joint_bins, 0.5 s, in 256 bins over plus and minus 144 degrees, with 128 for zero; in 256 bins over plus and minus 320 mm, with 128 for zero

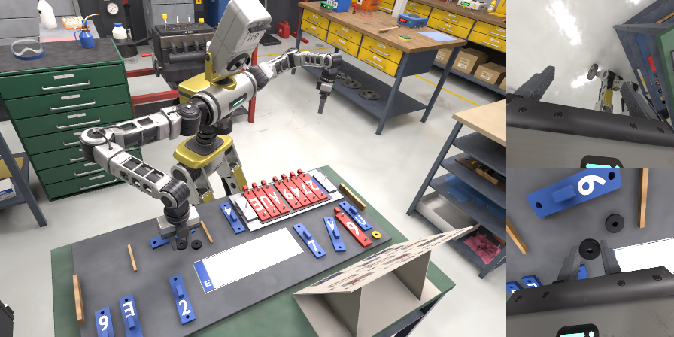R joints 77 109 -83 114 -88 83 -145, 263 -505 71, 0 0 -100, 50 87 1, 33. L joints 143 89 -123 118 101 -107 44, 319 398 185, 0 0 -100, 24 -97 0, 110. Torso joints 388. Base. Camera 716 -914 860, -38 68 -63, 84 54 7

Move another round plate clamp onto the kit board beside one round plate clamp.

127 129 127 128 128 126 127 1 128 128 128 128 128 128 128 255 128 128 128 128
